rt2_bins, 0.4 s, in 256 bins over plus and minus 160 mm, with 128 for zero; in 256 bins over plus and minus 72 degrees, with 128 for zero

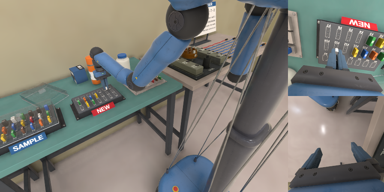R 211 -554 48, 0 0 -100, 97 24 0, 94. L 604 339 97, 0 0 -100, 0 100 0, 8. Base. Camera -234 568 614, 68 -42 -60, -56 -82 -6

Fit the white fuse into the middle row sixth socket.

0 128 128 128 128 128 128 0 127 128 121 128 128 128 254 128 128 128
